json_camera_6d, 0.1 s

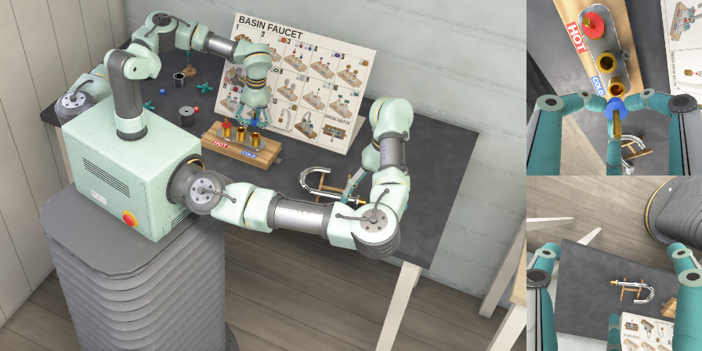R 273 36 1532, -4 71 71, -80 -45 41, 142, tips 0 -82 147, 71 41 147, -71 41 147. L -27 -161 1913, -4 71 70, 25 -67 70, 24, tips 0 22 132, 16 -9 132, -17 -9 132. Base. Camera 2205, 3 -71 -71
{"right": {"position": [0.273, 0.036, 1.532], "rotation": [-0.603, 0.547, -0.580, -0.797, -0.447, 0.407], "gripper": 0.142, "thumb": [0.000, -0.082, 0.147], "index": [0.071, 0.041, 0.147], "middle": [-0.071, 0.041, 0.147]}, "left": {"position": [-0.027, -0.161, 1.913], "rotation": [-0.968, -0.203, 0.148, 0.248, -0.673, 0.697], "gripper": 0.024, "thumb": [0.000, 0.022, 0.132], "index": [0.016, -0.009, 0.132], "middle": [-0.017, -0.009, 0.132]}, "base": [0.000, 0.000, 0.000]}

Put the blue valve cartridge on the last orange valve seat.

{"right": {"position": [0.272, 0.035, 1.532], "rotation": [-0.603, 0.548, -0.580, -0.797, -0.445, 0.408], "gripper": 0.142, "thumb": [0.000, -0.082, 0.147], "index": [0.071, 0.041, 0.147], "middle": [-0.071, 0.041, 0.147]}, "left": {"position": [-0.023, -0.153, 1.919], "rotation": [-0.968, -0.197, 0.156, 0.250, -0.677, 0.692], "gripper": 0.009, "thumb": [0.000, 0.018, 0.130], "index": [0.010, -0.006, 0.128], "middle": [-0.010, -0.006, 0.128]}, "base": [0.000, 0.000, 0.000]}
